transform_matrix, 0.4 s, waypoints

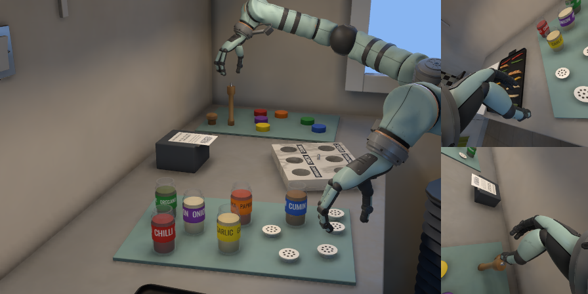R 546 -626 196, 0 0 -100, 99 13 0, 40, tips 12 13 104, 20 65 106, 5 66 105. L 697 239 137, 0 0 -100, -100 0 0, 55, tips 12 -5 104, 20 -73 106, 5 -73 105. Base. Camera 1140 850 530, -33 -88 -35, -93 36 -1
right matrix: -0.131 0.991 0.002 0.546 0.991 0.131 0.004 -0.626 0.004 0.002 -1.000 0.196; gripper: 0.040; thumb: 0.012 0.013 0.104; index: 0.020 0.065 0.106; middle: 0.005 0.066 0.105
left matrix: 0.000 -1.000 0.003 0.697 -1.000 0.000 -0.002 0.239 0.002 -0.003 -1.000 0.137; gripper: 0.055; thumb: 0.012 -0.005 0.104; index: 0.020 -0.073 0.106; middle: 0.005 -0.073 0.105
base: 0.000 0.000 0.000

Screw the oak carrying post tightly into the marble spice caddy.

right matrix: -0.130 0.991 0.002 0.532 0.991 0.130 0.000 -0.658 0.000 0.002 -1.000 0.183
left matrix: 0.000 -1.000 0.002 0.697 -1.000 0.000 -0.002 0.239 0.002 -0.002 -1.000 0.137; index: 0.020 -0.073 0.105; middle: 0.005 -0.074 0.105
